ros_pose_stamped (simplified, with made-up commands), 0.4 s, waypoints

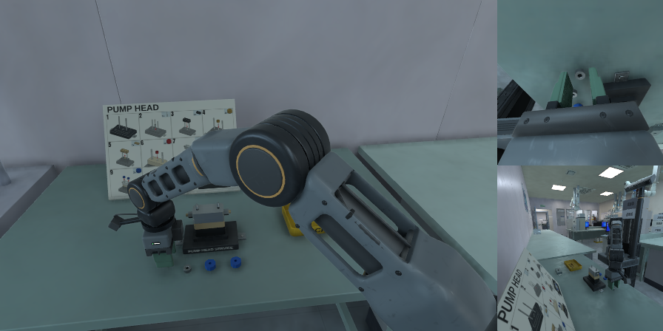R 408 436 30, 0 1 -100, 100 5 0, 30. Base. Camera -86 253 544, 87 -3 -49, -5 -100 -2
pose: {position: {x: 0.4077, y: 0.4357, z: 0.0296}, orientation: {x: -0.688, y: -0.726, z: -0.004, w: 0.001}}
gripper: {position: 0.0301}
base: {forward: 0.0000, left: 0.0000, turn_left: 0.000}

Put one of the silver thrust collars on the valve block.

pose: {position: {x: 0.4078, y: 0.4351, z: 0.0131}, orientation: {x: -0.687, y: -0.726, z: -0.004, w: 0.001}}
base: {forward: 0.0008, left: 0.0000, turn_left: 0.000}
